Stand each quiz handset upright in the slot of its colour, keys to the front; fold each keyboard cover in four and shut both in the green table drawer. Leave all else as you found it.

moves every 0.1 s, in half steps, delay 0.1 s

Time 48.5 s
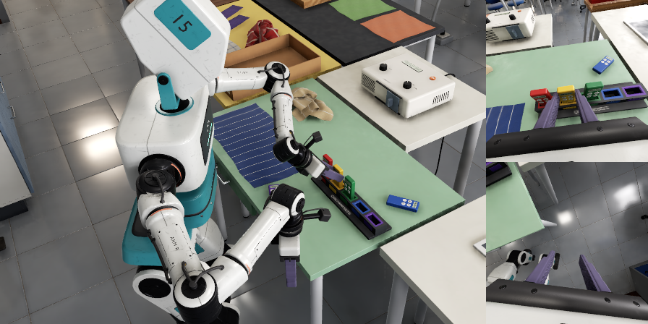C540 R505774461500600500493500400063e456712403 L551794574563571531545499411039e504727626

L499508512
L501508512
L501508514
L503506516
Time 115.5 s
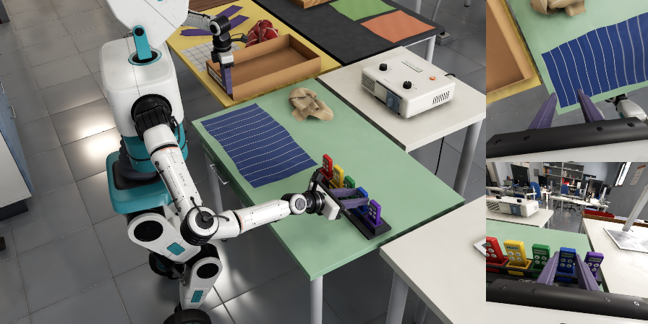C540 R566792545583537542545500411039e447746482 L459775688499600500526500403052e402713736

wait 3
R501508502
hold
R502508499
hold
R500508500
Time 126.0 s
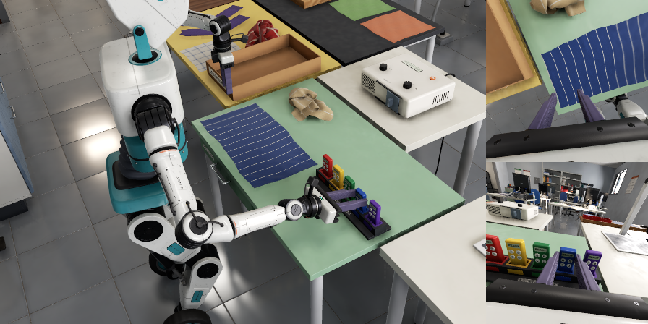C540 R565792544585531542545499411039e443751483 L459775688499600500526500403052e402713736

R500512500
hold
R500512500
hold
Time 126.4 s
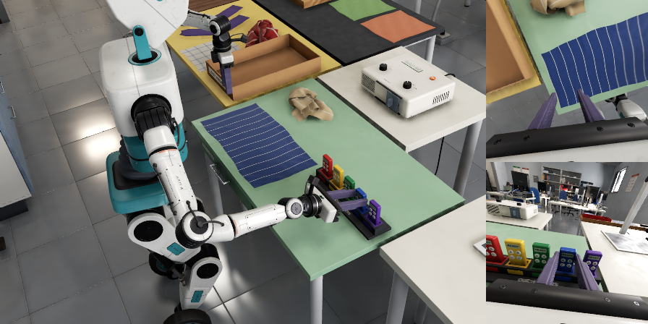C540 R565792545585532542544499410039e443751483 L459775688499600500526500403052e402713736

hold
R498510499
R496510501
R495510503
R496510505
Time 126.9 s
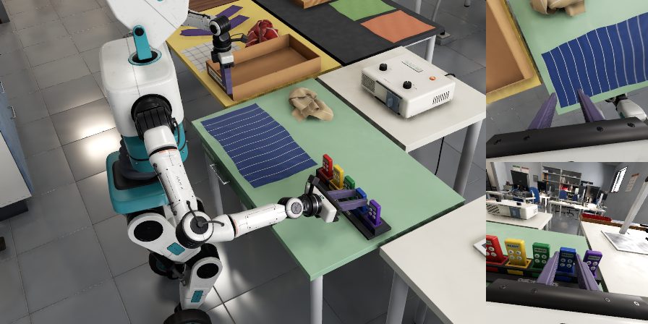C540 R565792545585533541544499410039e443751483 L459775688499600500526500403052e402713736

R496510505
R495510505499498502500
R495508505
R496508507
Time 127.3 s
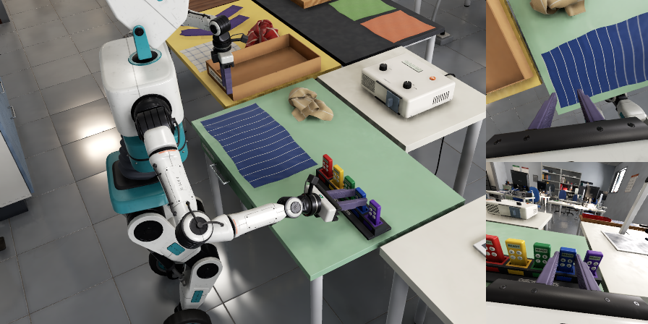C540 R565792545585532541544498410039e443751484 L459775688499600500526500403052e402713736

R497508510
hold
R497508512
R498508514
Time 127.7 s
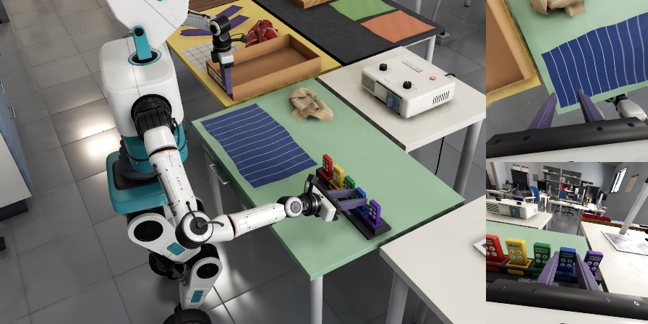C540 R565792545585533541544498410039e443751484 L459774688499600500526500403052e402713736

R500508516
R498508514
R497508510503500503500
R498506506504502501500
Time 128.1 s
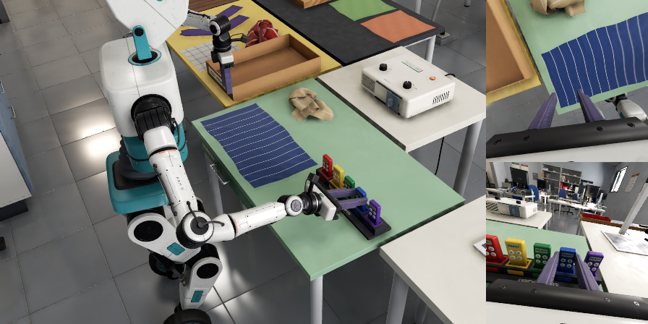C540 R565792546585533540544497410039e444752484 L459774688499600500526500403052e402713736

R497506503504504501500
R498506501
R498506499501502502500
R499506498501502502500
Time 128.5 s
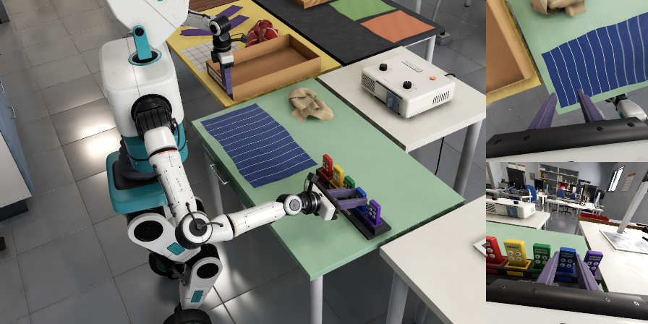C540 R565792545586533539542498409039e442753485 L459775688499600500526500403052e402713736

hold
R499508498
R501508498499498502500
hold
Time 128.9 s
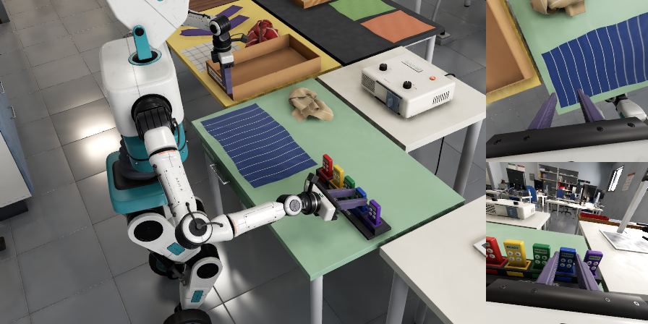C540 R565792545586533539541499409039e442753485 L459775688499600500526500403052e402713736

R500508500
hold
R503508503
R504508501
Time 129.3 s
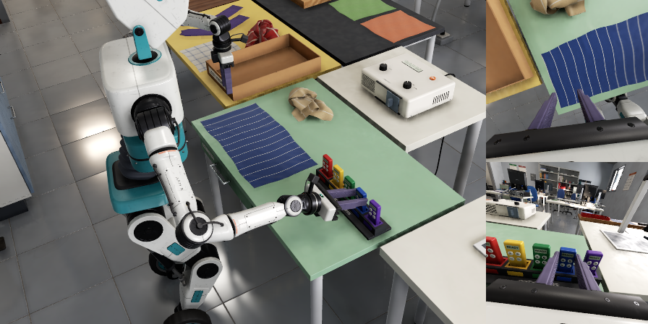C540 R565792545586533539542499409039e443752484 L459775688499600500526500403052e402713736

R504508501500500500500
R506508502
R508508500
R508506500
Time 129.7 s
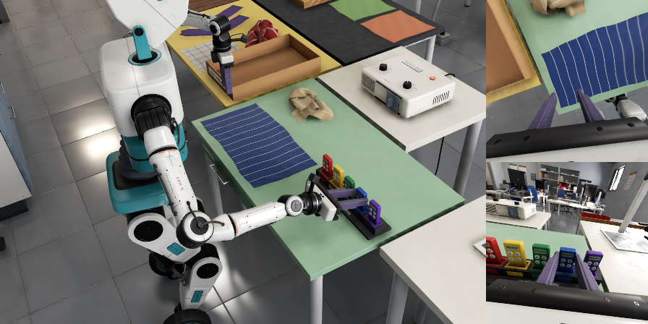C540 R566792545585534540542499409039e444752484 L459774688499600500526500403052e402713736

hold
R507506498
R509506496
R510506494
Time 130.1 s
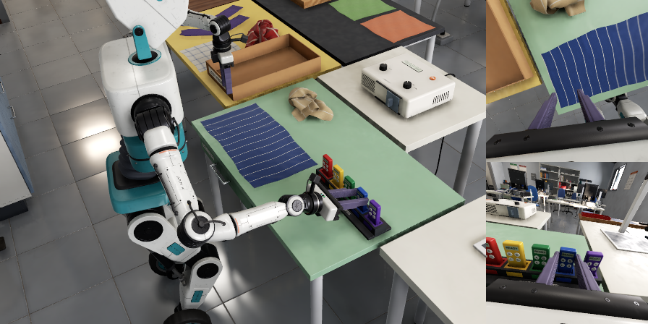C540 R566792545585534540543500410039e444751484 L459774688499600500526500403052e402713736

R510506493
R508506494498500499500
R505506497498496499500
R501506498498494499500
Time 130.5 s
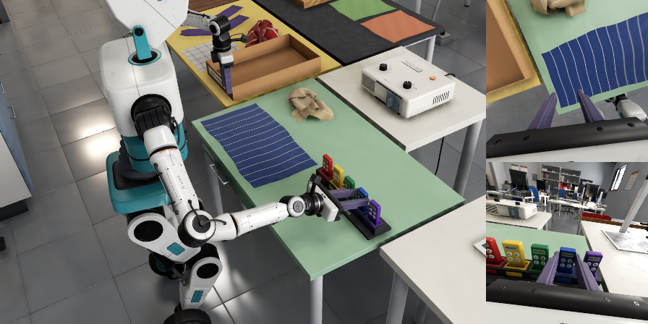C540 R566792545585534541544500410039e445750484 L459775688499600500526500403052e402713736

R499506498498494499500
R498506499498496499500
R498506499
R498506499
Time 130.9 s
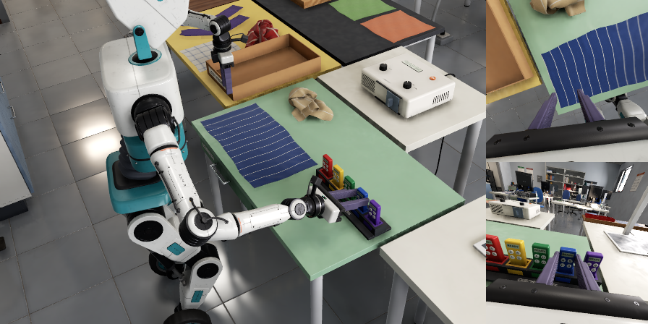C540 R566792545583533545547499412039e446747482 L459775688499600500526500403052e402713736

R498508499
hold
R499508498
R499508496
R500510494
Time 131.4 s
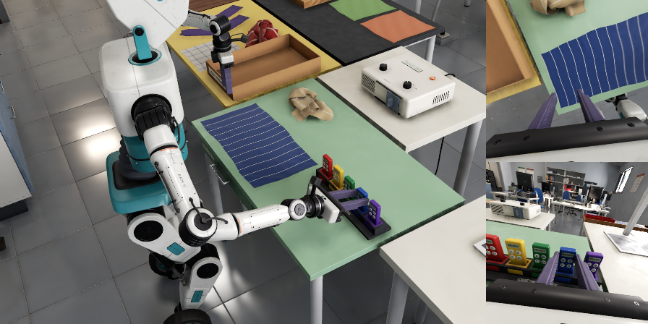C540 R566792545583533545548499412039e446747482 L459775688499600500526500403052e402713736

hold
R498510491498500501500
R499510489
hold
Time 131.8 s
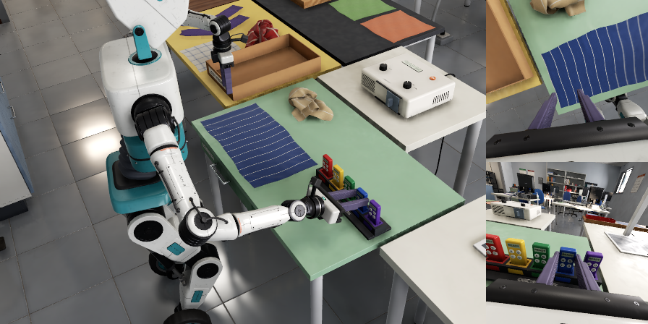C540 R566792545583532546548500412039e446747482 L459775688499600500526500403052e402713736

hold
R500500500500500500500
hold
hold
hold
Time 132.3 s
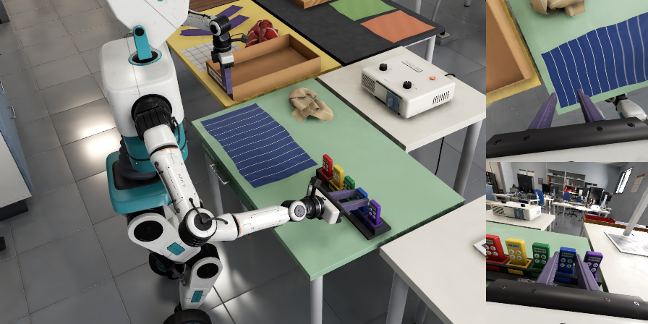C540 R566792545583532546548500412039e446747482 L459775688499600500526500403052e402713736

R500500500
hold
hold
hold
R500500500500500500513
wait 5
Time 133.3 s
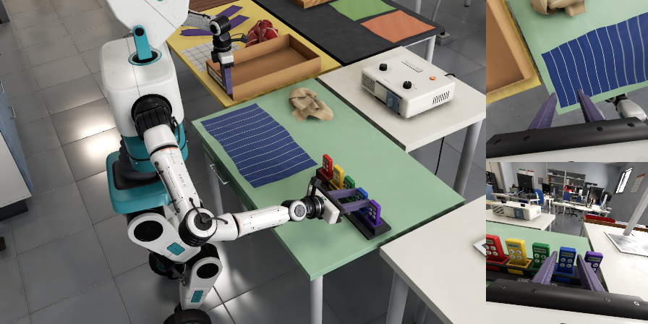C540 R566792545583532546548500412052e446747482 L459775688499600500526500403052e402713736

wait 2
R481486484497500503500
R462472471
R451466474496500505500
R447468487495502511492
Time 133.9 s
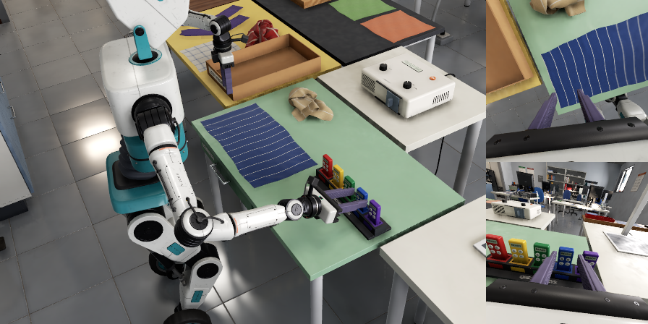C540 R562789542583534545548499412052e443743478 L459775688499600500526500403052e402713736

R436474505491502526500e487424465
R422482518486502542488e513390468
R414488524482504551500
R409492522481508553500
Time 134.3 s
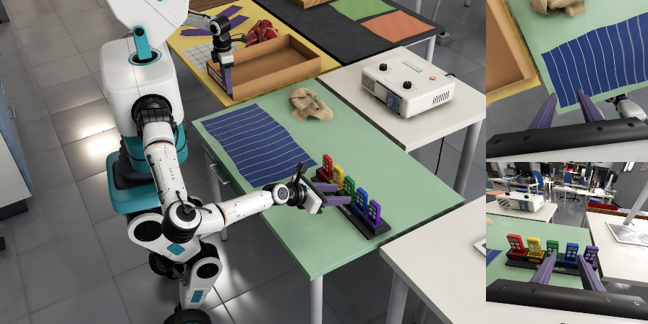C540 R548784542575551541546502411052e440727471 L459775688499600500526500403052e402713736

R407492522479508552500
R405490521479506552500
R402488523479506552500
R402486525480506550500
